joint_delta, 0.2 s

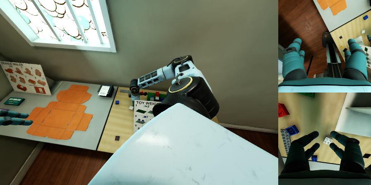R joints 38 69 -78 99 -117 57 82, 366 -357 869, -1 0 -100, -70 72 0, 28, tips 19 -22 131, 19 22 131, -19 22 131, -19 -22 131. L joints 111 42 -93 100 -73 98 -31, 458 152 1266, 0 0 -100, 0 -100 0, 112, tips 19 66 131, 19 -66 131, -19 -66 131, -19 66 131. Torso joints 872. Base. Head -52 54. Camera 99 -59 1563, 36 -46 -81, -79 -62 0

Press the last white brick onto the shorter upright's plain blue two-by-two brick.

R517411482448464510377501t500500500i500500500m500501500r500500500 L500500500501500500501500 B500500500 E501500
